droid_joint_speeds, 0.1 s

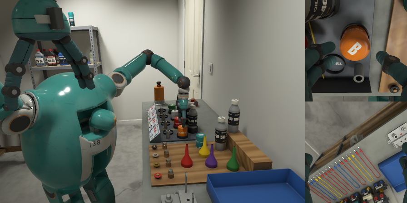R joints -13 147 44 71 -40 109 110, 388 -327 492, 0 0 -100, 0 100 0, 126, tips 0 -75 146, 12 74 147, -12 74 147. L joints 56 114 -68 117 -77 64 -42, 302 485 103, -3 -1 -100, 49 -87 0, 59, tips 0 38 146, 12 -38 147, -12 -38 147. Torso joints 477. Base. Camera 724 -546 572, -49 82 -29, 86 50 -4

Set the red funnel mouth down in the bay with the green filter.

[0.01, 0.00, 0.00, 0.01, 0.00, 0.00, 0.01, 0.00, 0.000, 0.000, 0.000, 0.000, 0.000, 0.000, 0.000, 0.000, 0.000, 0.18, -0.37, 0.28, 0.14, -0.15, 0.38, 0.60, 0.72, 0.000, -0.028, 0.000, 0.000, 0.023, 0.000, 0.000, 0.023, 0.000, 0.000, 0.000, 0.000, 0.00]
